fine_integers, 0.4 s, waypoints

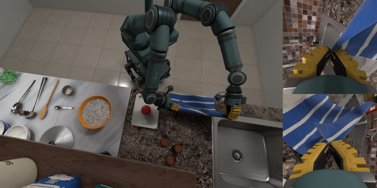R 624 -257 114, 60 56 -57, 67 3 74, 0. L 830 -85 172, 68 -52 -52, -43 29 -86, 0. Camera 667 -504 840, -29 17 -94, 58 81 -3
62429,-25689,11377,15704,21288,13620,7,82958,-8454,17224,-11048,21537,-12338,5

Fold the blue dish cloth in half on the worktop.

62705,-26317,11277,15572,21414,13496,0,83378,-9073,17126,-11141,21255,-12434,0
